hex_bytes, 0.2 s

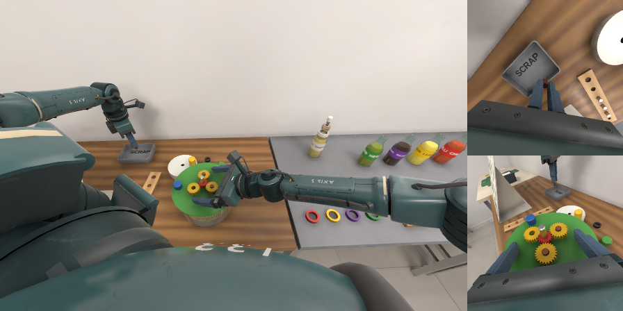R -80 439 307, -82 46 33, 37 -2 93, 110. L -394 464 519, 1 100 1, 60 0 -80, 10. Base. Head 34 46. Camera 1413, 0 72 70, 100 0 0

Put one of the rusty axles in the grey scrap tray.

8008008008008008000006FE66D9127F97EF8A0FFF800800800800800
